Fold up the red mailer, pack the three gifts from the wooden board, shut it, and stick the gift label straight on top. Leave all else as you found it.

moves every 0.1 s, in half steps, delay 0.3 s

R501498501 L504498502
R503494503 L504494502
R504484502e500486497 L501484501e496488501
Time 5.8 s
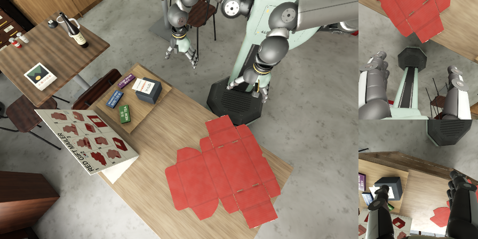C568 R490661398500600501595500468126t500425645i523574647m500574647r477574647e491574472 L560650345500600500405500531126t500576645i523426647m500426647r477426647e635570362

R504468502e499470496 L501470501e496472498
R501456501e499458496 L504458502e497460500
R503448503e503454497 L504448502e496456504
R504448502e503454497 L503448503e495458507
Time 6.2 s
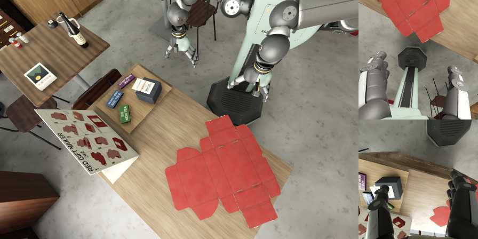C568 R490658398501600501595500468126t500425645i523574647m500574647r477574647e491573472 L560648345500600500405500531126t500576645i523426647m500426647r477426647e635569363

R503452500e502458496 L503452503e496460504
R501462501e499464496 L504464502e496464498
R501464501e497464497 L503464500e496464498
R504460502e499460496 L503460500e497462500
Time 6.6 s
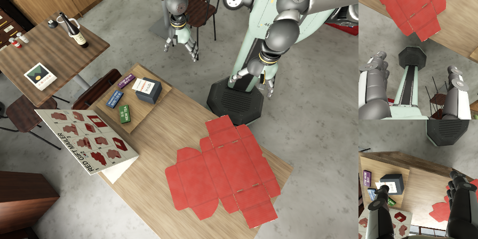C568 R490647398501600501595500468126t500425645i523574647m500574647r477574647e492563472 L560637345500600500405500531126t500576645i523426647m500426647r477426647e635559363

R504458502e499460496 L504460502e497462500
R504460502e499460496 L504460502e496462498
R504458502e499458496 L503458503e494460500
R503458503e499460496 L503460503e494462500
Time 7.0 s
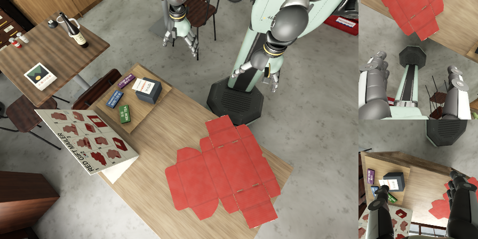C568 R490639398501600501595500468126t500425645i523574647m500574647r477574647e492555472 L560629345500600500405500531126t500576645i523426647m500426647r477426647e635550363

R501466501e496464496 L503466500e496466496
R501478501e495474494 L503478500e497474494
hold
hold
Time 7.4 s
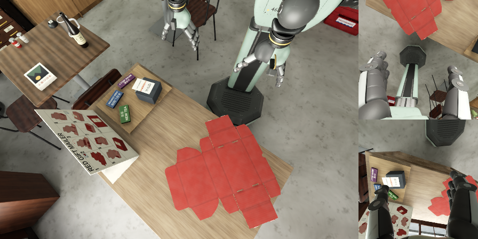C568 R490630398501600501595500468126t500425645i523574647m500574647r477574647e491546472 L560620345500600500405500531126t500576645i523426647m500426647r477426647e635541363

hold
hold
R504496502
B501502498
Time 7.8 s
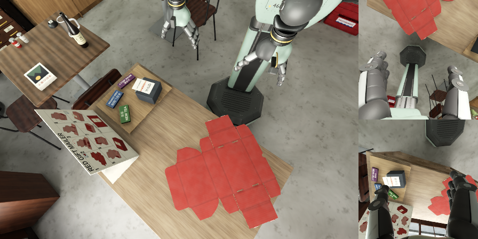C568 R490629398501600501595500468126t500425645i523574647m500574647r477574647e491542472 L560619345500600500405500531126t500576645i523426647m500426647r477426647e635538362

B506508491
B514517481
B522528470
L509500492 B528536461
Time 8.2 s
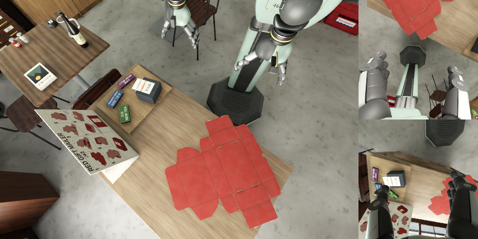C568 R490629398501600501595500468126t500425645i523574647m500574647r477574647e491542472 L560618345500600500405500532126t500576645i523426647m500426647r477426647e635538362

B533542453
B538547447
B539548446
B539548445
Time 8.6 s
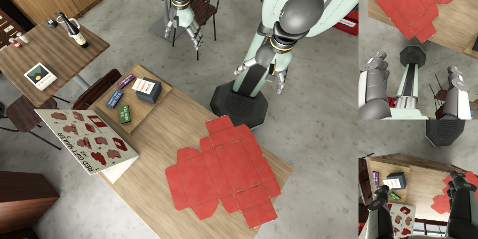C568 R494629397501600501591500458126t500425645i523574647m500574647r477574647e501542470 L558618336500600500409500541126t500576645i523426647m500426647r477426647e635538349

B536544449
B531538456
B526533463
B519525473
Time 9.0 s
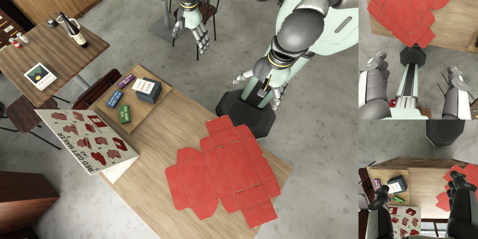C568 R500629395501600501584500446126t500425645i523574647m500574647r477574647e519542466 L555618326500600500416500554126t500576645i523426647m500426647r477426647e632538325

B512515483
hold
hold
hold
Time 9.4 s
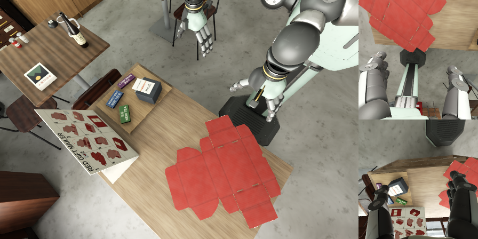C568 R505629392501600501577500436126t500425645i523574647m500574647r477574647e532543462 L550618317500600500423500564126t500576645i523426647m500426647r477426647e627538308

hold
hold
hold
hold
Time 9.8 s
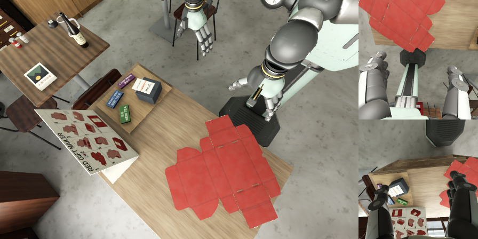C568 R504629394501600500576499435126t500425645i523574647m500574647r477574647e533543462 L549618318500600500423500564126t500576645i523426647m500426647r477426647e626538306

hold
hold
L503514476500494506500
L501532445502486511500
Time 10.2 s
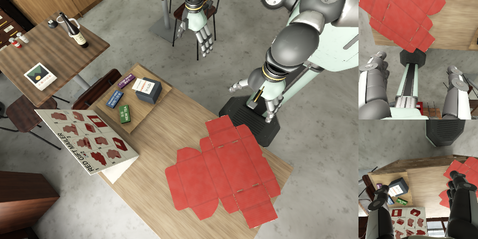C568 R504629392501600501576500436126t500425645i523574647m500574647r477574647e532542461 L550618317500600500423500564126t500576645i523426647m500426647r477426647e626538306

L503550417505480517500
L502558401505474520500
L499564395503472521500
L498562399503474521500
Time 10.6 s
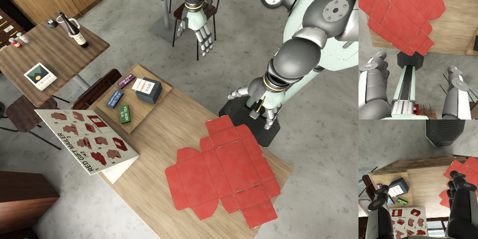C568 R504629393501600500576500435126t500425645i523574647m500574647r477574647e533542461 L549623310494600501419495559126t500576645i523426647m500426647r477426647e628540300

L498564399505472523500
L498562399505472523500
L499562395502472523500
L498562394502472523500
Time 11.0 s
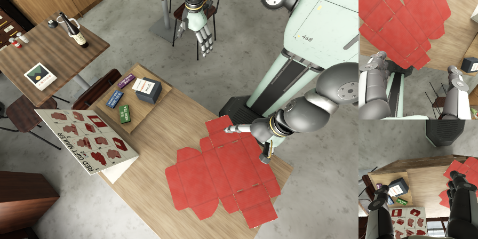C568 R504629392501600501576500436126t500425645i523574647m500574647r477574647e533542461 L548636289481598502412482543126t500576645i523426647m500426647r477426647e637551282

L498564394505472523500
L499566395505472523500
L498564397502472523500
L497560398502474523500e518560478
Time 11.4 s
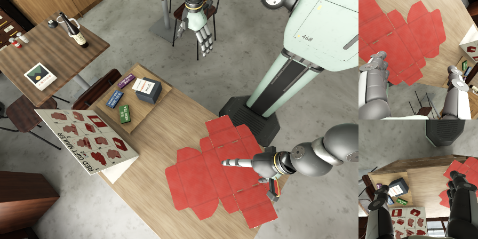C568 R504629393501600500576500435126t500425645i523574647m500574647r477574647e533543462 L546651263463593498409464520126t500576645i523426647m500426647r477426647e646565270

L497560398502474523500
L497562395503472524500
L495564394503472524500
L495558402503474521500
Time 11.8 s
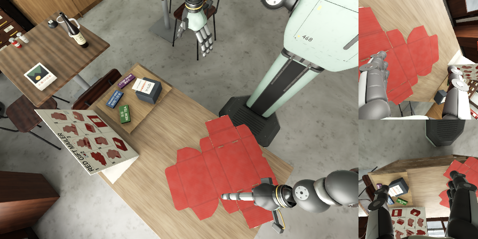C568 R504629393501600500576500435126t500425645i523574647m500574647r477574647e533543462 L545666239449586492414449501126t500576645i523426647m500426647r477426647e652579263

L497550419502478517500
L497536440501484516500
L496516469500490508500
hold
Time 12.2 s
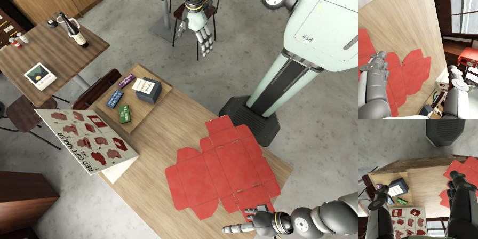C568 R504629392501600501576500435126t500425645i523574647m500574647r477574647e533543462 L543680216439578483425437482126t500576645i523426647m500426647r477426647e652595261

L501496501499500501500
hold
hold
hold
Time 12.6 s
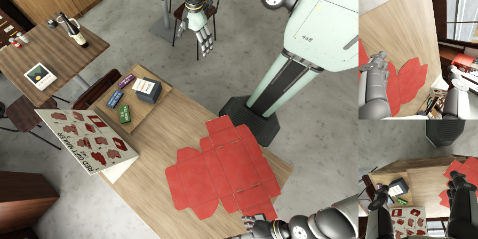C568 R504629393501600500576500435126t500425645i523574647m500574647r477574647e533543462 L543684210437575479429433477126t500576645i523426647m500426647r477426647e650601261

hold
L503496503
L503494503
hold
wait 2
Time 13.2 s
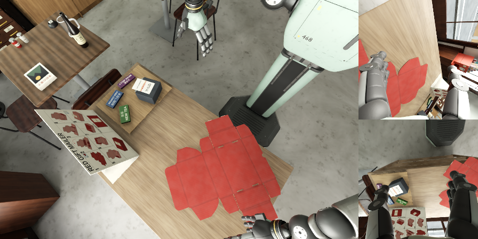C568 R504629393501600501576500435126t500425645i523574647m500574647r477574647e533543462 L543684210436574479429433478126t500576645i523426647m500426647r477426647e651602261

hold
R501500501
R498500504497500500500
R495502507494500497500
R492504510492502497500
R492508512492502497500
